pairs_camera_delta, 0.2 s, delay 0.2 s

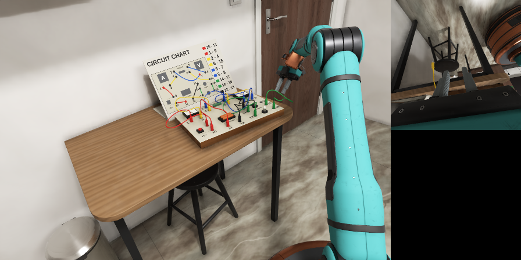R 437 -203 1235, -39 91 16, 56 37 -75, 30. Base. Camera 1298, -15 -84 -52

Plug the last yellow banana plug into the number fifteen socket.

position x=-57 y=+30 z=+80 rotation rx=+0.0 ry=+0.1 rz=+0.1 | base forward=+0 left=+0 turn_left=+0.0
